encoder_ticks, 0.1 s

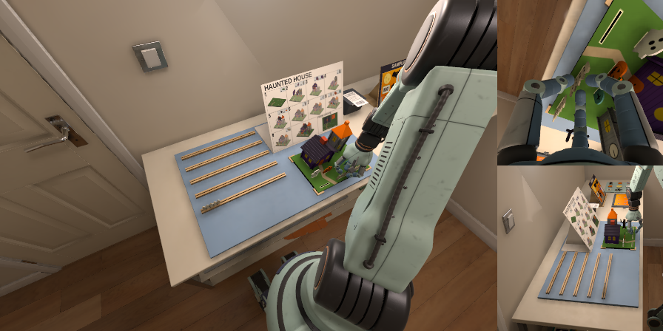R joints 54 30 116 11 31 -63, 237 -359 69, -2 0 -100, 100 0 -2, 20, tips 0 -19 146, 15 9 147, -15 9 146. Torso joints 271. Base. Camera 37 177 709, 51 -26 -82, -45 -89 0
2657,2388,3362,2177,2401,1331,20,0,-19,146,15,9,147,-15,9,146,271,0,0,2048

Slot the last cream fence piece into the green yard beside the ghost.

2621,2343,3406,2172,2399,1372,21,0,-19,146,16,9,147,-15,10,146,271,0,0,2048
